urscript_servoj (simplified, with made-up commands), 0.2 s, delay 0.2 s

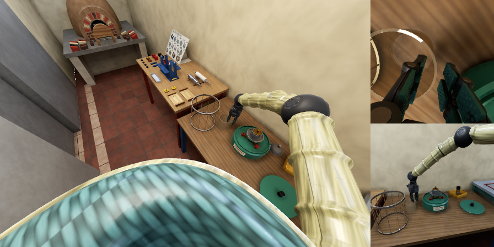R joints 93 -16 28 50 -36 -50 34, 858 190 803, -1 0 -100, 16 -99 0, 31. Torso joints 781. Base. Camera 106 49 1622, 46 40 -80, 66 -75 0
servoj([1.6256, -0.2852, 0.4855, 0.8740, -0.6310, -0.8695, 0.5944])
rq_move(185)
set_torso([0.781])
set_base([0.000, 0.000, 0.0000])

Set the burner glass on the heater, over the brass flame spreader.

servoj([1.6045, -0.2900, 0.4766, 0.8562, -0.6325, -0.8623, 0.5914])
set_base([0.000, 0.000, 0.0002])
